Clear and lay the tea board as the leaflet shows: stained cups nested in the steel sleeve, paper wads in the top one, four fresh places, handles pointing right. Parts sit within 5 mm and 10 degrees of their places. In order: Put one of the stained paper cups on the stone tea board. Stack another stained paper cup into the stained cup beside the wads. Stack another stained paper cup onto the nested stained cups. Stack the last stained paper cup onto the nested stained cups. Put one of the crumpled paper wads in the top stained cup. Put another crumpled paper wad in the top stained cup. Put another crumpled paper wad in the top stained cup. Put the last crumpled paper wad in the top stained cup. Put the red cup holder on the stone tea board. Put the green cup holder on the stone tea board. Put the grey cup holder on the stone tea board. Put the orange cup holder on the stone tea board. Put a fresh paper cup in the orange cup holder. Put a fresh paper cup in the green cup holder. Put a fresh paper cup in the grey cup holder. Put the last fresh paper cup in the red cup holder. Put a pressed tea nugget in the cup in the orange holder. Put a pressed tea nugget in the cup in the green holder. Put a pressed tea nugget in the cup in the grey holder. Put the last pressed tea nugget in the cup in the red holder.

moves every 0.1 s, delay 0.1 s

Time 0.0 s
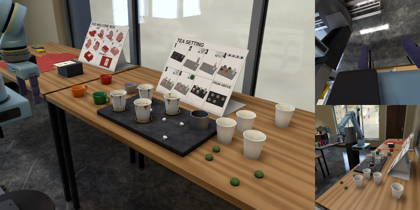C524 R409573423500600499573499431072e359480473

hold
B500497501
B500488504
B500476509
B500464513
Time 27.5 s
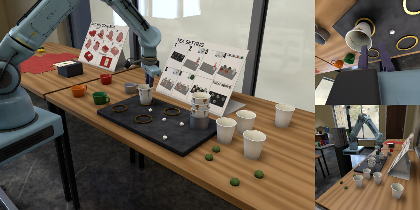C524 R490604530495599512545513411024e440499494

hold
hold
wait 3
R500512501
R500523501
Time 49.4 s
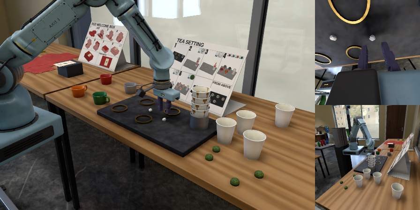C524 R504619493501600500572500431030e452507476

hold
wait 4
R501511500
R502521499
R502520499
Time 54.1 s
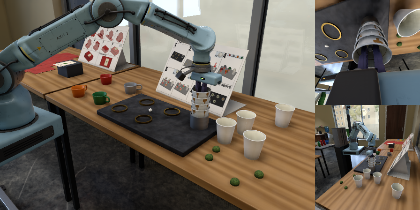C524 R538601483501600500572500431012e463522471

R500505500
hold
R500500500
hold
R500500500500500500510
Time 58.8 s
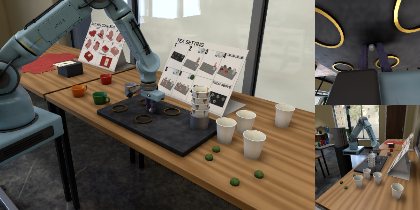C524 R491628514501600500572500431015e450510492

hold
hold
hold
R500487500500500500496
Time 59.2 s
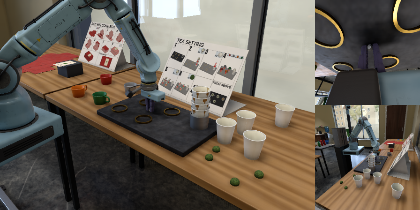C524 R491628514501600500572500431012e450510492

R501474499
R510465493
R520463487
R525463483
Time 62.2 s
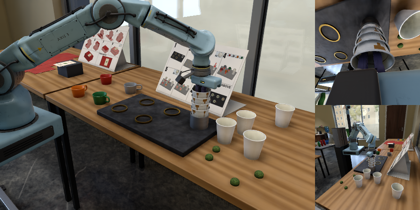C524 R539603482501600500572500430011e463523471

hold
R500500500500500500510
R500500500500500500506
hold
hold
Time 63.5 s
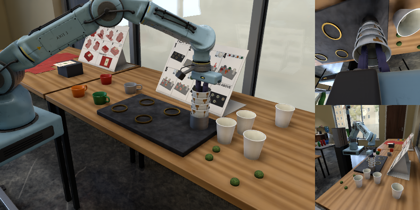C524 R538594483501600500572499430017e460518471

R485473520501499501500
R473491535501498501507
R467502542501498501500
R466506542501498501500e484481514
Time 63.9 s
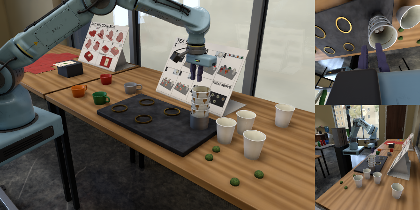C524 R530585493500600501573501432020e453508476

R467508541501498501500
R467509541501498501500
R466509542501498501500
R467508541500498501500
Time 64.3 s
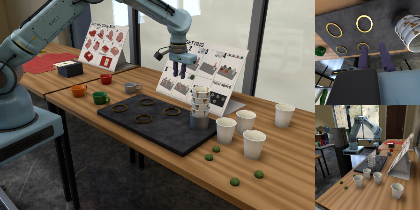C524 R515588512499600503575503434024e447502483

R467508542500498501500
R467508541501498501500
R467509541501498501500
R467509541501498502500
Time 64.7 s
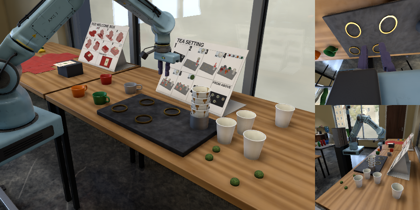C524 R501592530497600504577504436024e441500492

R467509542501498502500
R467508541501498501500
R466508542501498501500
R467509541501498501500
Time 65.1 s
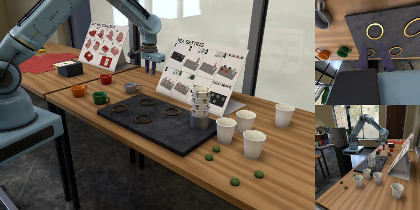C524 R486596549495600505579507439024e437501502

R467509541501498501500
R468509541501498501500
R467508541501498501500
R467509541501498501500
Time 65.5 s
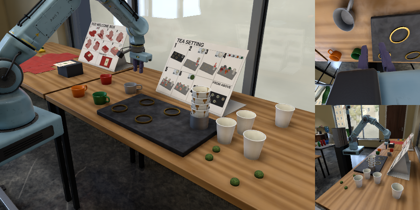C524 R471600567493600506580509441024e432503513

R467508541501498501500
R467508542501498501500
R467509542501498501500
R467509542501498501500e489517525
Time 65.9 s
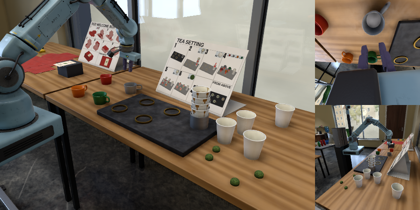C524 R457604586492599507582511444024e426509525

R467511541500498501500e489519525
R468513540500498501500
R468517540501499501500
R471521536501499501500
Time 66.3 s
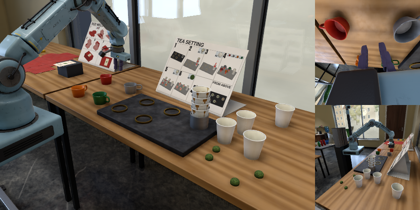C524 R442609604490599507583512446024e421518537

R478521528
R485518519
R493510509
hold
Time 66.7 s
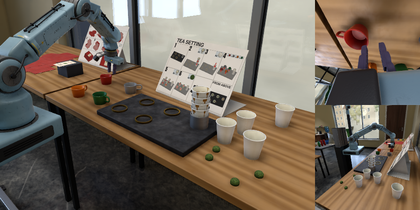C524 R433617615489599507584513447024e417527544

hold
hold
R500500500
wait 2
R499512501
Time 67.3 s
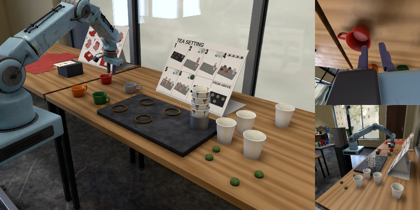C524 R433617615489599508584513447024e417527544

R498523501
R499523500
R501513499500500500476
R502507499
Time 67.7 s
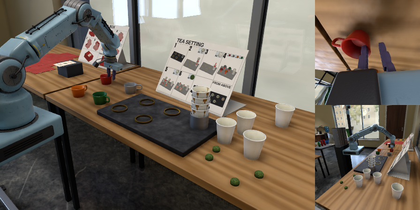C524 R433626615489599507584513447024e418532546

hold
R500501500
hold
hold
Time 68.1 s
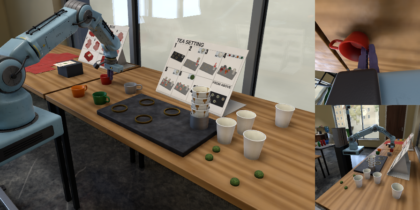C524 R433627615489599507584513447003e418532546

R500486499
R501473496500503500500
R503474486500513500500
R506485475500523500500
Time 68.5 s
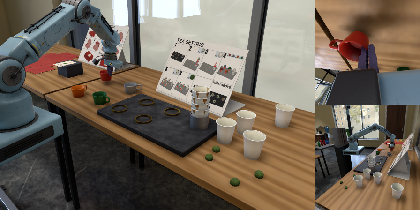C524 R434618612490599509579513440003e417524543

R507492470500528500500
R506495469500529500500
R506498469500528500500
R507499469499528500500
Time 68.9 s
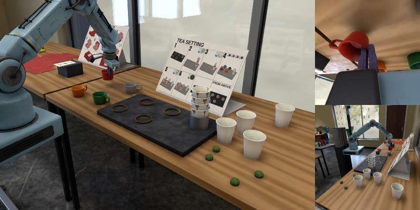C524 R436616599494599513546514412003e415512536

R507498470499528500500
R506498470500528500500
R506498469500528500500
R507499469500527500500
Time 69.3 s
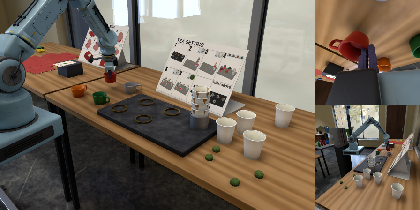C524 R439615585500599514505514401003e411504531

R507499469499528500500
R507499469499528500500
R506499469500528500500
R506499469500528500500
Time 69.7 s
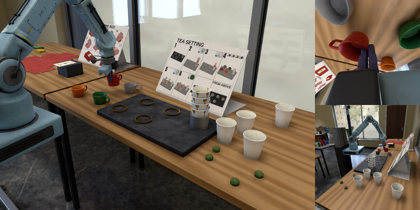C524 R442615571505599513462514408003e407499528

R507498469500528500500
R507498469500528500500
R506499469500528500500
R506499470499527500500
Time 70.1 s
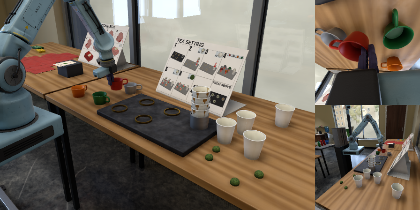C524 R445614557510599510427514433003e404496526

R506499469499528500500
R506498468500528500500
R506498469500528500500
R507499469499528501500
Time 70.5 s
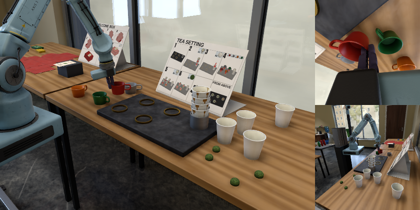C524 R448614543513599504406513470003e402494524

R506500469499527501500
R506500468500528501500
R506500469500528500500e506498495
R506503469500527500500e507500496
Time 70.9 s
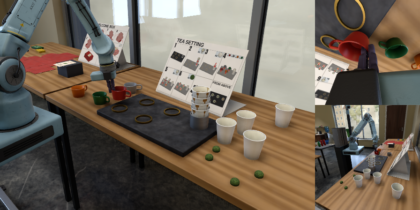C524 R451614530512599499401512512003e403493523

R505507475500521499500e507504501
R503509483499515498500e506506503
R501506492499508498500e504503502
Re501501501
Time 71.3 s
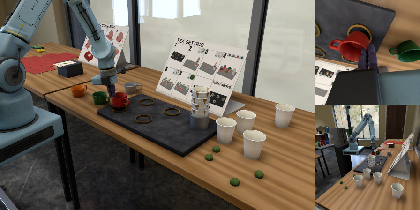C524 R452617522513599495408514536003e406495523

R500500500500500500500
hold
hold
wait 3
R500505500
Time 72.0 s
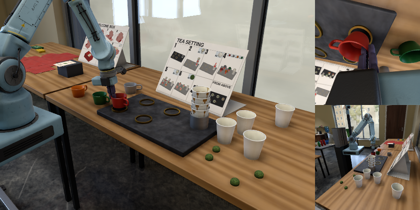C524 R452617522513599495408514536003e406495524

R500510500500501500500
R501510500
R500507501
R500504500
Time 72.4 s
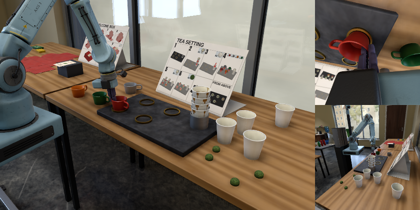C524 R452621522513599495408514536003e409497524

hold
hold
hold
R500500500500500500510
R500500500500500500507
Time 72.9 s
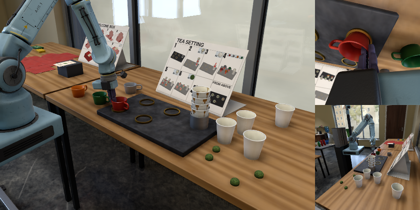C524 R452621522513599495408514536003e410497524

hold
hold
hold
hold
R500487501
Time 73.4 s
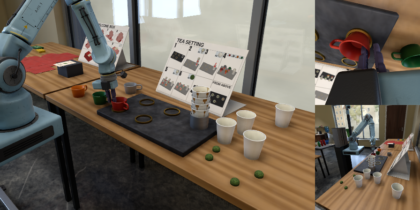C524 R452621522513599495408514536013e410497524

R497475503500498500500
R484479515500489500500
R472491527500479501511
R464498534500475504500
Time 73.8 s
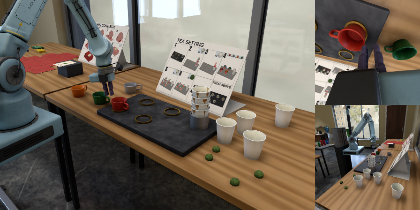C524 R446613528513599497403513521014e399492523

R462501534500474506500
R463505535500475503500
R467508533501478499500
R473510526501484496500
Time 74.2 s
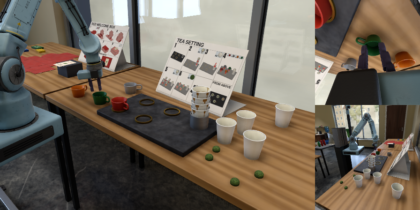C524 R430615543510600502402510483024e391492526

R483509517501491496500
R491506509501496498500
hold
R501500500500500500500
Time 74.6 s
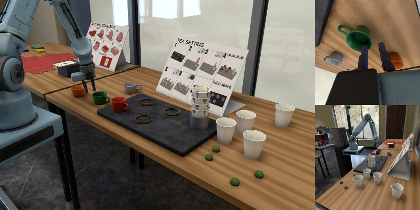C524 R425618548513599504404514475024e388493529

hold
R500500500
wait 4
R501512500
R501523500
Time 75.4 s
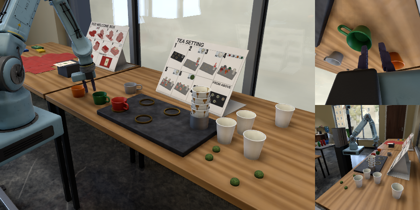C524 R425618548513599504404514475024e390495530

R500521500
R498513500500500500476
R498507500
hold
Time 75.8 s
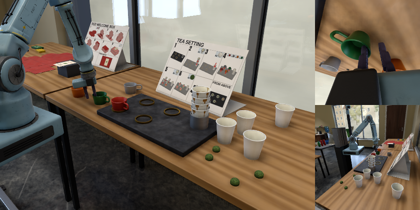C524 R425626548513599503404514475019e395499533

hold
R500500500
R500501500
hold
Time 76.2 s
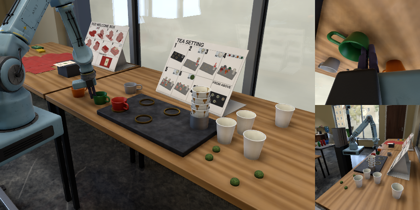C524 R425627548513599503404514475003e395499533

hold
R504489500
R511479499
R527480497500502500500
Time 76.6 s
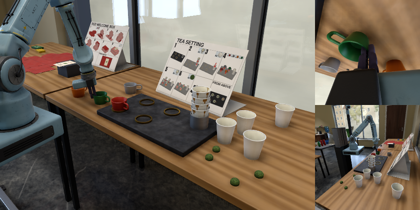C524 R426624548513599503404514475003e393496531

R542487496500503500500
R549492495500503500500
R550492495500503500500
R550493494500503500500e526505495
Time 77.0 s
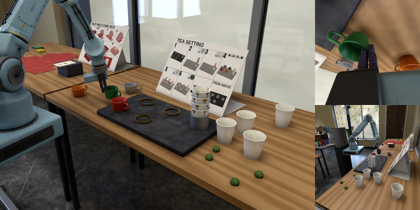C524 R444618546513599503403513479003e401497529

R550493490500504499500e527506493
R549493485500504499500
R546492483500503500500
R545492478500503500500
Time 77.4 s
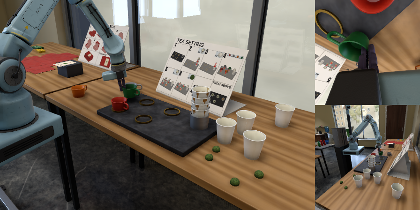C524 R466615541514599502402514485003e413500525

R542493474500503499500
R540493471500503499500
R539493468500504500500
R537495466500503500500
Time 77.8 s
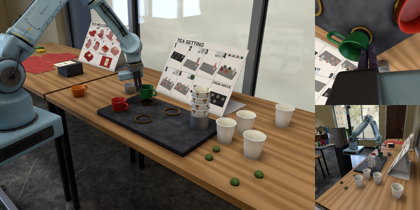C524 R485611529514599501402514489003e424501519

R537499466500503500500
R537505468500503500500
R536510471500502500500
R528513479
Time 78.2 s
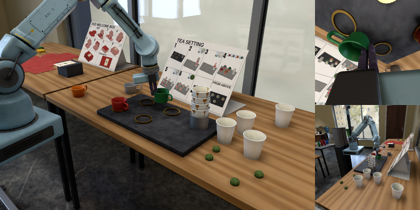C524 R501612514514599500401514494003e436507512

R519514487500501499500
R510509495
R503503498
hold
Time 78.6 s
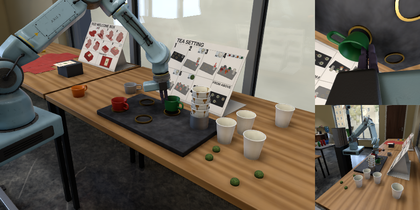C524 R508617509514599500401514495003e441511510

hold
hold
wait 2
R500505500500499501500
R500510500499499501500
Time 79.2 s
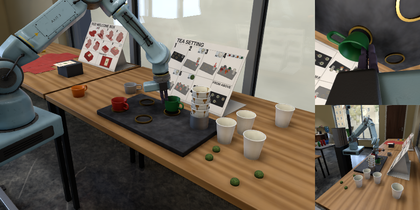C524 R508617509514599500401514494003e442511510

R501511500
R500508501
R500505500
hold
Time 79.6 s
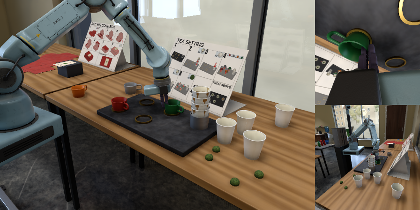C524 R508621509514599499401513494003e443514511

hold
hold
R500500500500500500510
R500500500500500500507
hold
